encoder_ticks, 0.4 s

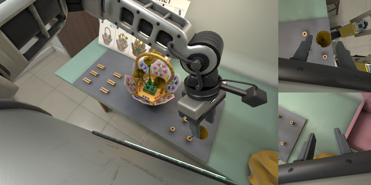R joints 84 108 -80 121 -78 59 -14, 369 -415 257, 52 24 -82, 42 -91 0, 40. L joints 91 9 -102 113 -82 52 -23, 245 -113 163, -26 -41 -87, -85 53 0, 51. Torso joints 427. Base. Head 19 60. Camera 103 21 503, 47 16 -87, 32 -95 0
3003,3281,1140,3426,1159,2714,1892,40,3084,2154,891,3333,1110,2638,1788,51,427,0,0,2048,2263,2733

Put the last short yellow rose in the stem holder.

3002,3281,1139,3425,1159,2713,1891,40,3076,2147,882,3329,1096,2630,1792,51,427,0,0,2048,2263,2732
